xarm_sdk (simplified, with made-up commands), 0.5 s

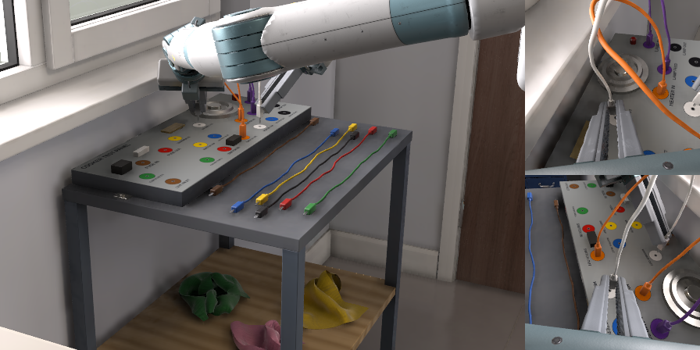R 672 -120 855, 31 68 -66, 91 -42 0, 11. L 793 -46 858, 30 -69 -65, -92 -40 0, 11. Base. Camera -82 1503 1394, 39 -84 -36, -90 -43 1
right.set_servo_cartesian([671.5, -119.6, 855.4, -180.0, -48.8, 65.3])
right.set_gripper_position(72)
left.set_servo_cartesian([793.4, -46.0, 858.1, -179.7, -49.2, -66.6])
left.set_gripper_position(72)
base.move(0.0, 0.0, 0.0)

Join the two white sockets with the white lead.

right.set_servo_cartesian([670.9, -117.6, 850.7, -179.9, -48.8, 65.3])
right.set_gripper_position(0)
left.set_servo_cartesian([791.8, -46.8, 851.7, -179.7, -49.2, -66.6])
left.set_gripper_position(0)
base.move(-0.1, 0.2, 0.0)
